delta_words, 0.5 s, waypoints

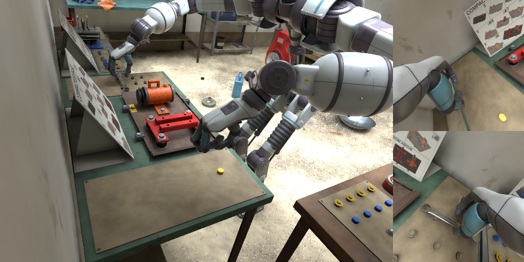R -334 555 1254, 0 100 0, -90 0 -44, 31, tips 21 32 153, 33 84 154, 9 83 154. L 99 436 539, 0 100 0, 93 0 36, 10, tips 24 -37 133, 26 -80 135, 9 -54 93. Base. Camera 608, 7 57 82, 99 -12 0

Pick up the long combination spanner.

R down 23 near 1 open 1t500500500i501500500m501502501 L right 0 open 1t500500500i500500500m500500499 B500500500
